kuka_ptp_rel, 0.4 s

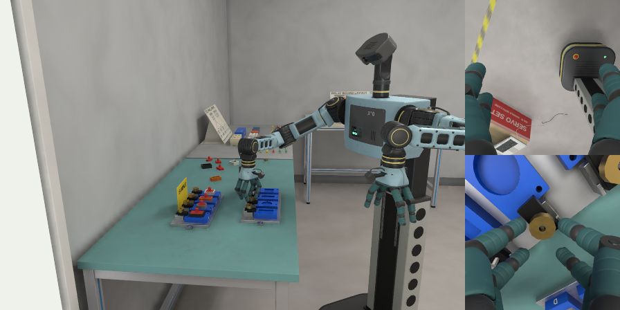R joints 53 33 -55 80 57 -96 17, 539 -208 59, 0 0 -100, 95 32 0, 31, tips 19 -24 131, 19 24 131, -19 23 131, -19 -23 131. L joints 102 92 -97 119 -88 95 -63, 373 400 199, 0 0 -100, 0 -100 0, 112, tips 19 66 131, 19 -66 131, -19 -66 131, -19 66 131. Torso joints 767. Base. Camera 1130 1126 621, -35 -90 -25, -93 37 -3

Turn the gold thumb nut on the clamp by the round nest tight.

R: PTP_REL {A1 5.25, A2 -1.05, A3 -7.25, A4 -3.16, A5 4.20, A6 3.18, A7 -46.57}
R: GRIP(31.8)
L: PTP_REL {A1 0.06, A2 0.01, A3 0.06, A4 0.02, A5 0.05, A6 0.10, A7 0.02}
